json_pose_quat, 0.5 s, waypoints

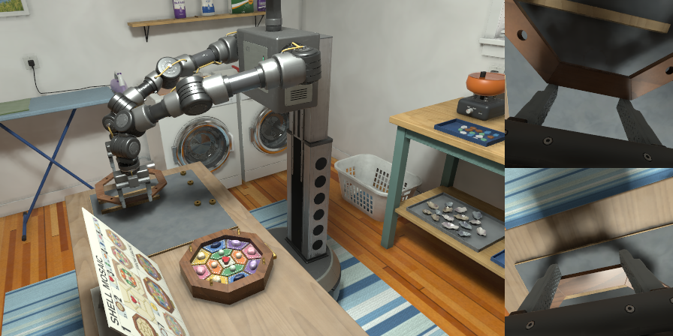R 675 -143 95, 0 -7 -100, -100 0 0, 80. L 675 130 85, 1 -1 -100, -100 0 -1, 80. Base. Camera 734 1316 763, -35 -82 -46, -91 42 -5
{"right": {"position": [0.675, -0.143, 0.095], "rotation": [0.023, 0.708, -0.705, 0.026], "gripper": 0.080}, "left": {"position": [0.675, 0.130, 0.085], "rotation": [0.000, 0.709, -0.705, 0.005], "gripper": 0.080}, "base": [0.000, 0.000, 0.000]}

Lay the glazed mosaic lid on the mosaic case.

{"right": {"position": [0.674, -0.130, 0.107], "rotation": [0.013, 0.712, -0.702, 0.014]}, "left": {"position": [0.674, 0.117, 0.099], "rotation": [0.012, 0.704, -0.710, 0.015]}}
